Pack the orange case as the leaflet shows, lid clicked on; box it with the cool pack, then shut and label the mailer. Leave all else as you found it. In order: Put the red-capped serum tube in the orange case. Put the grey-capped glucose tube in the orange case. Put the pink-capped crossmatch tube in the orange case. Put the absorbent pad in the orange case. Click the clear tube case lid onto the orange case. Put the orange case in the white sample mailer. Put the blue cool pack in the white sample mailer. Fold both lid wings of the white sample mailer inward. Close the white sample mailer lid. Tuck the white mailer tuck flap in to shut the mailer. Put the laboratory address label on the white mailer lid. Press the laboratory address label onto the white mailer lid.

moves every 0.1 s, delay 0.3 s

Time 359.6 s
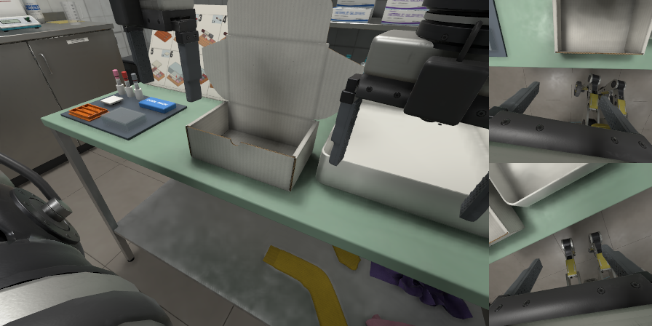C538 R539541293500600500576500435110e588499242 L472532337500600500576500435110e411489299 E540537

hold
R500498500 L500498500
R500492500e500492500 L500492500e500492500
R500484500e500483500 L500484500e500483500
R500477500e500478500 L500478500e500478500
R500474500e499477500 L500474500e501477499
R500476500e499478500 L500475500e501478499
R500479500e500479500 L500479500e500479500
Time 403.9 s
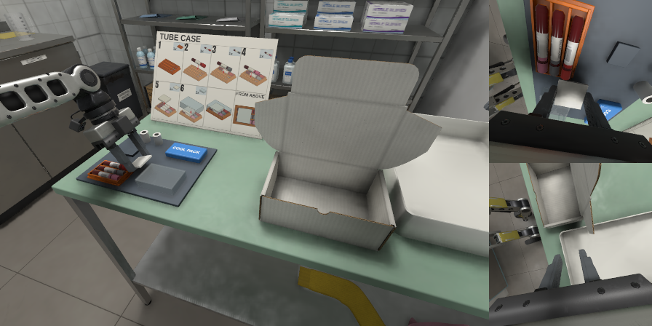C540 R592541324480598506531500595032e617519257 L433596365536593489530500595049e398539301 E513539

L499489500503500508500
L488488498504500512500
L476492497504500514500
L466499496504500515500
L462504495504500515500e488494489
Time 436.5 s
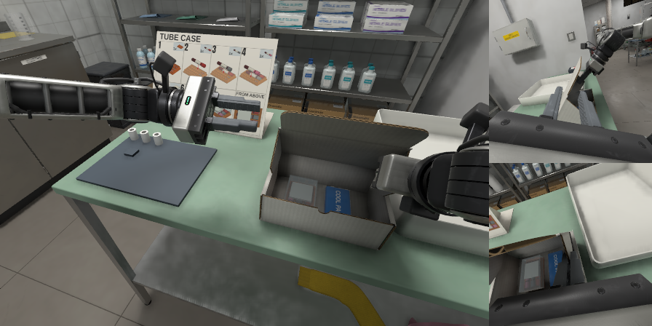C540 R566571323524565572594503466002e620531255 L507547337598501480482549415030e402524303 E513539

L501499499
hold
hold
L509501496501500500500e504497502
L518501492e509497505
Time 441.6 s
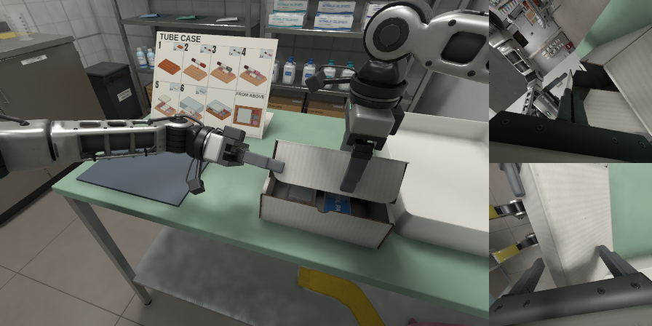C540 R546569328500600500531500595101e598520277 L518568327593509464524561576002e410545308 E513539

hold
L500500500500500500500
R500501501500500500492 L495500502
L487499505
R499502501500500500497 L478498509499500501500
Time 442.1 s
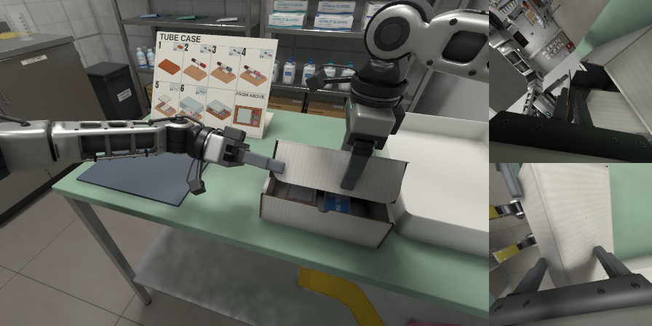C540 R546569328500600500531500595090e598520277 L518568327593508464525560576012e410545308 E513539

L471497512498500502500
R500503502502500499492 L472498512493499509497
R500504503506500498500 L478499511484496521500
R500506503510500497490e503500498 L483500510477493529500e496465499
R501507502512500497500e507496494 L485500510476491531500e500462499
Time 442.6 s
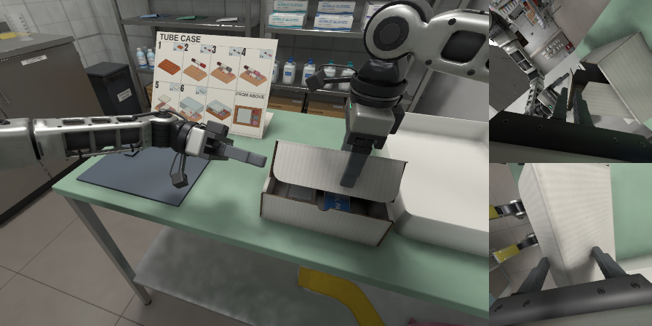C540 R547569328500600500531500595074e598520278 L508567331593510464522563575012e406544306 E513539

R501508501513500496496 L487499512476488532492
R501510500515500495500 L490497514477485532500
R501512499515500495500 L494495515478483531500
R499513498514500495500 L497495516480481530500
R499513497512500496500 L498494516481478529500
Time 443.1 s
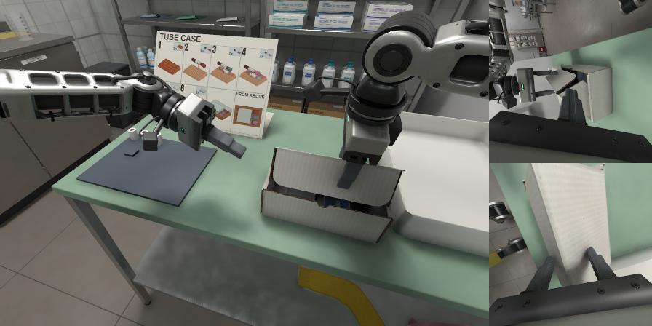C540 R547572329506598520530479593061e601519275 L500567337584543467472586542000e404527305 E513539

R499511497511500497500 L499494516483476529500e524473504
R499509498508500498500 L500494516484474528500e524479504
R499506499505500498500 L501494517486472527500e526482505
R500504499499500500505 L501493517489470527500e528483504
R499501497489500503500 L501494516491469526500e530485504
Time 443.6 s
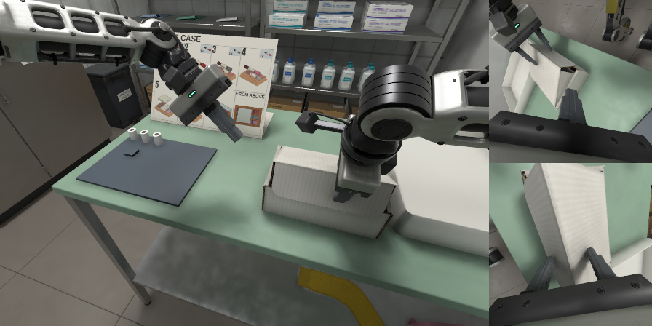C540 R546578328514590542528456585062e603520273 L498563346563574476423563492000e414510307 E513539

R499499495482500506508 L502493516493468525500e532487504
R498498494479500507500 L501493516495467524500e534489503
R498498493478500508507 L501492516498465523500e534491502
R497499492477500508500 L501491516500465522500e535495502
R497502493482500506500 L501492515502468519500e533498502
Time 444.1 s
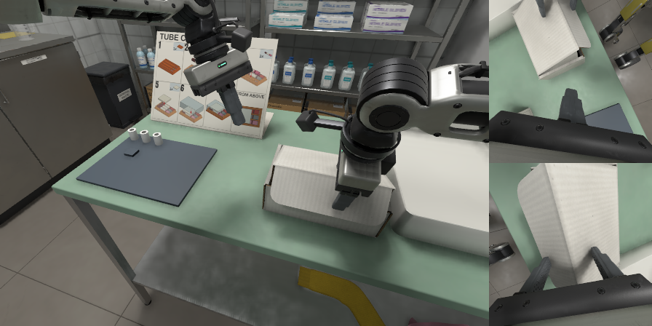C540 R546578326509595528530470591076e603521274 L499560354532594488423518438000e430502309 E513539

R498509495 L501494512503474515500
R499513496 L500496507503483509500
R499514497499500500500 L500498503502492504500
R499512498
R500509499
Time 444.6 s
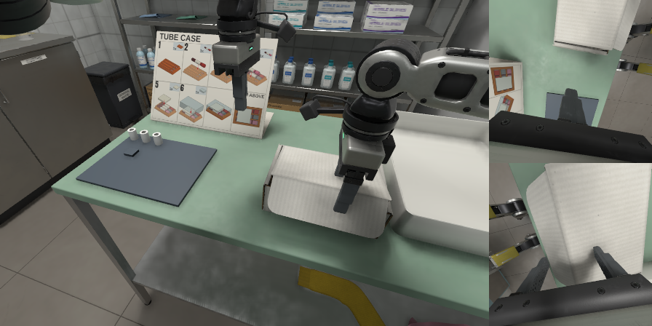C540 R545580323500600501531499595083e600523276 L499556362502600499465500406000e447499310 E513539

R500506500500500500500
hold
R500499500499500500489
R500487499
R509477497501500500478
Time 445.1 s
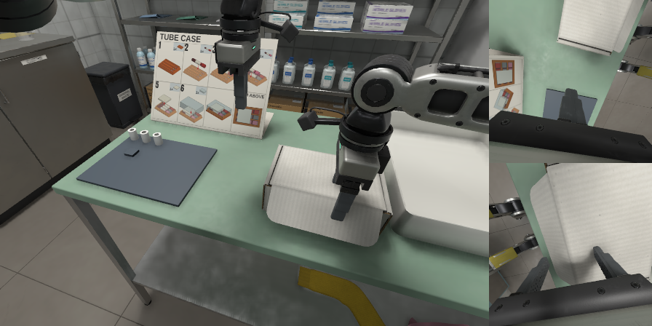C540 R544583322500600501531499595082e601526277 L499555362500600501469500405000e450498310 E513539

R525472493504500499500e519485481
R540479489506500498500e529487470
R548489486507500497500
R552496485508500497500
R553497485509500497500
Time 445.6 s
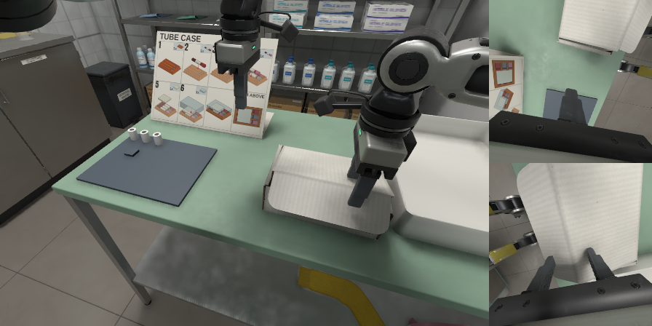C540 R551574320501600504531496595059e604522273 L499556362500600500469500405000e449498309 E513539

R553497485509500497500
R553498485509500497500
R553498485509500497497
R553498484509500496500
R553498485509500496500
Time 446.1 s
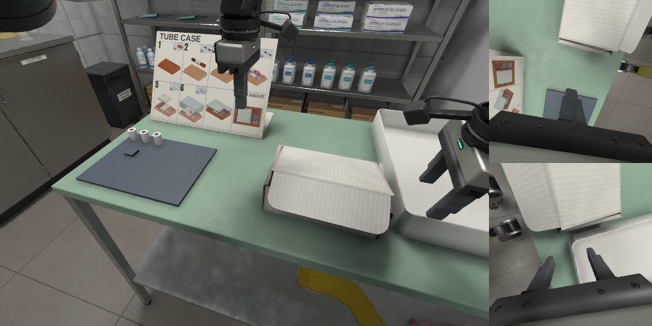C540 R579572312506598520530479593059e622523249 L499555362500600500469500405000e449498309 E513539

R553498485509500497500
R553497485509500497500
R553497484509501497500
R553497485509501497500
R553497485509500497500
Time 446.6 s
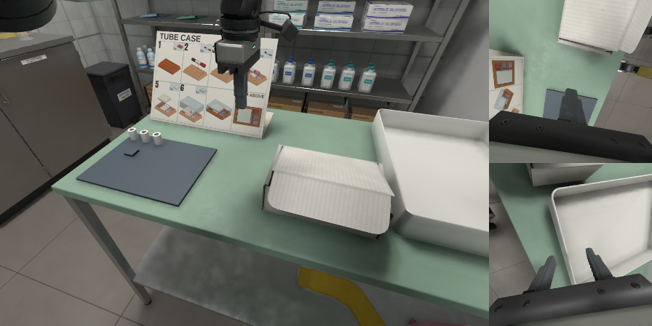C540 R608570304511592537529462588056e629530221 L499555362500600500469500405000e449498309 E513539

R553497484509500496500
R553497484510500496500e491511468 Le499500500
R553497485510500497497
R553497485509500497500
R553498484509500497500
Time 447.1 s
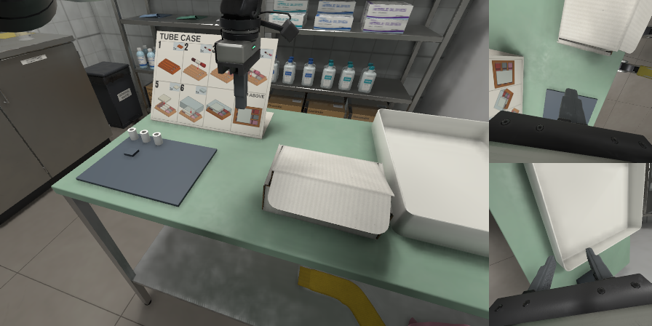C540 R636569295517584551526446580056e627535198 L499555362500600500469500405000e449498309 E513539

R552496484509500497500
R553496484509501496500e496505492
R553496484509501496500e498507497
R553497484510500497500
R552497485510500497500
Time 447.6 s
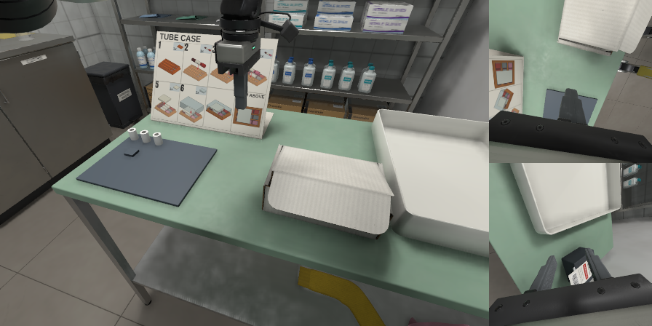C540 R664567287521573565523432569053e623539187 L499556362500600500469500405000e449498310 E513539

R549503486508500496500
R544515487507500497500 L500500500
R533523491505500498500
R517525495
R504519499
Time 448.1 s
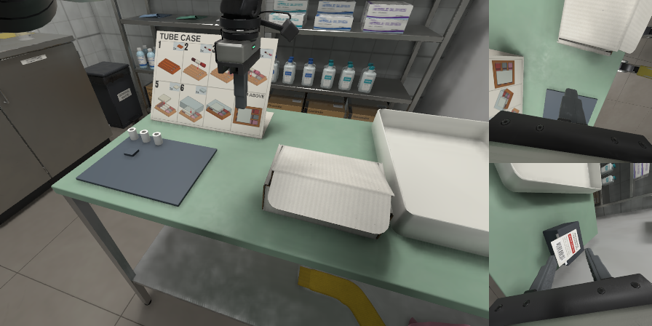C540 R692567279524560576519420557053e623540189 L499555362500600500469500405000e449498310 E513539

hold
hold
hold
hold
hold
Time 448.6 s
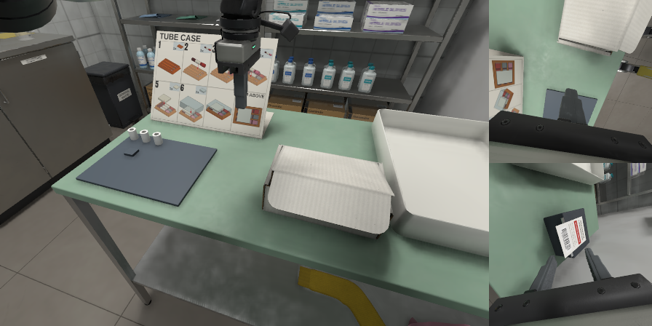C540 R698576277525557578518418554053e625540193 L499555362500600500469500405000e449498309 E513539

R491495503498500501500
R480489507496500501500
R468481510494500502500
R459478513492500503500
R454479515491500503500e496499492
R451484517491500503505e499500498 L500500499500501499500
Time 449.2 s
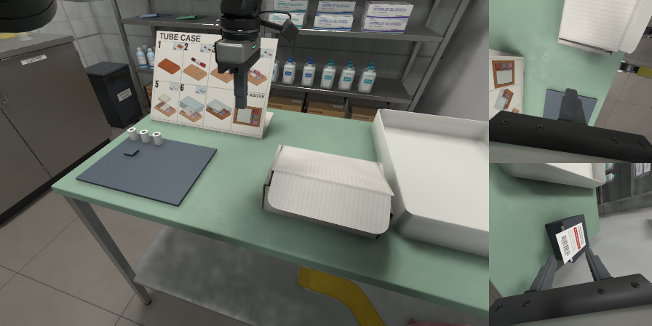C540 R692573279525561576519420558053e624540191 L499555362500600500469500405000e449498309 E513539

R450489519491500503500 L500503496499506496500
R449493520491500503507 L500505492497512491510
R449494520491500503500 L500508486497519486507
R449495520492500504504 L501510482498523481503
R449495520492500504500 L501511480499525479500
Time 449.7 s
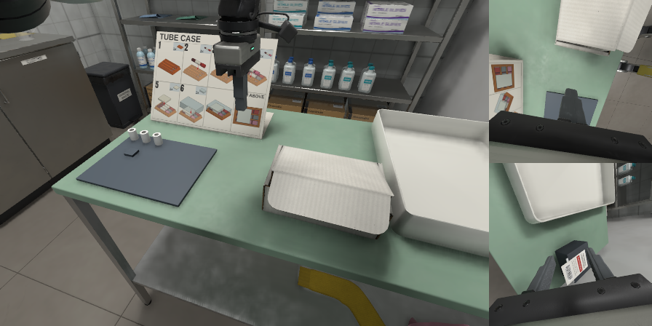C540 R667565287522573565523432570062e623539188 L499556361504600499463501407000e447498310 E513539

R449495520491500503504 L500511480500526478503
R449495520491500503500 L500510481502526477500
R449494520491500503503 L500509481504524477503
R449495520491500503500 L500509480506523476500
R450495519491500504504 L500509480508522476503
